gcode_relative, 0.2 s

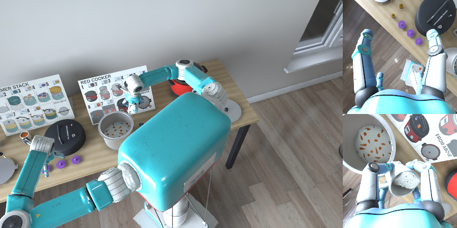R 449 -106 238, 26 3 -96, -42 -90 -14, 46, tips 0 -24 122, 25 0 122, 0 35 123, -40 0 122. L 424 406 326, 40 13 -91, 82 -49 29, 126, tips 0 73 123, 73 0 123, 0 -73 123, -73 0 123. Base. Camera -342 372 1356, 42 -42 -80, -71 -70 -1

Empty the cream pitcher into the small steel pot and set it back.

T1 G91 G1 X2.1 Y-54.2 Z4.8 A-1.1 B-0.4 C0.8 S31.1
